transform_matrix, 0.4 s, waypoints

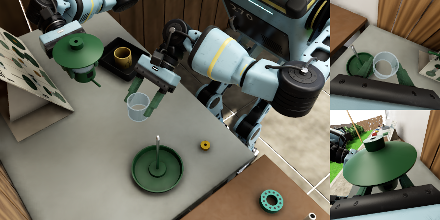R 677 -139 249, 7 95 -31, 100 -8 0, 59. L 622 16 187, 76 9 -64, 12 -99 1, 59. Camera 948 444 889, -42 -42 -80, -73 68 2
right matrix: 0.025 0.997 0.072 0.677 0.306 -0.076 0.949 -0.139 0.952 -0.001 -0.307 0.249; gripper: 0.059
left matrix: 0.635 0.121 0.763 0.622 0.082 -0.993 0.090 0.016 0.769 0.005 -0.640 0.187; gripper: 0.059

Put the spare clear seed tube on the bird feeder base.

right matrix: 0.025 0.997 0.071 0.677 0.306 -0.076 0.949 -0.139 0.952 -0.001 -0.307 0.249; gripper: 0.044
left matrix: 0.606 0.307 0.734 0.634 0.202 -0.952 0.232 0.072 0.770 0.008 -0.638 0.237; gripper: 0.045
